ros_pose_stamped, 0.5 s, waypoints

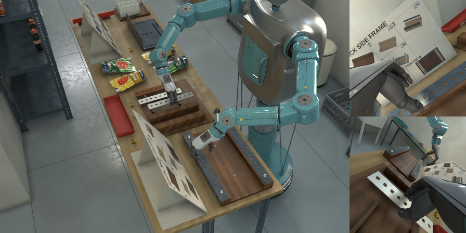R 540 -57 933, 0 2 -100, 0 100 2, 32, tips 15 23 124, 21 70 125, 4 70 126. L 562 335 962, -1 -10 -100, -100 -6 1, 49, tips 16 3 124, 21 -61 125, 4 -61 125. Base. Camera 997 1253 2178, -24 -67 -70, -93 37 -3
right_pose: {position: {x: 0.5397, y: -0.0572, z: 0.9330}, orientation: {x: -0.002, y: 1.000, z: 0.010, w: 0.002}}
right_gripper: {position: 0.0319}
right_thumb: {thumb_x: 0.0153, thumb_y: 0.0230, thumb_z: 0.1239}
right_index: {index_x: 0.0211, index_y: 0.0699, index_z: 0.1251}
right_middle: {middle_x: 0.0039, middle_y: 0.0700, middle_z: 0.1255}
left_pose: {position: {x: 0.5624, y: 0.3354, z: 0.9617}, orientation: {x: 0.727, y: -0.685, z: 0.031, w: 0.037}}
left_gripper: {position: 0.0486}
left_thumb: {thumb_x: 0.0156, thumb_y: 0.0026, thumb_z: 0.1243}
left_index: {index_x: 0.0208, index_y: -0.0610, index_z: 0.1250}
left_middle: {middle_x: 0.0039, middle_y: -0.0611, middle_z: 0.1253}
base: {forward: 0.0000, left: 0.0000, turn_left: 0.000}

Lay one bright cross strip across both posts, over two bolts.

right_pose: {position: {x: 0.4632, y: 0.1314, z: 0.9562}, orientation: {x: -0.002, y: 1.000, z: 0.013, w: 0.000}}
right_gripper: {position: 0.0170}
right_thumb: {thumb_x: 0.0154, thumb_y: 0.0315, thumb_z: 0.1222}
right_index: {index_x: 0.0210, index_y: 0.0649, index_z: 0.1240}
right_middle: {middle_x: 0.0040, middle_y: 0.0660, middle_z: 0.1245}
left_pose: {position: {x: 0.5624, y: 0.3357, z: 0.9618}, orientation: {x: 0.727, y: -0.685, z: 0.031, w: 0.037}}
left_thumb: {thumb_x: 0.0152, thumb_y: 0.0029, thumb_z: 0.1241}
left_index: {index_x: 0.0205, index_y: -0.0613, index_z: 0.1247}
left_middle: {middle_x: 0.0039, middle_y: -0.0610, middle_z: 0.1253}
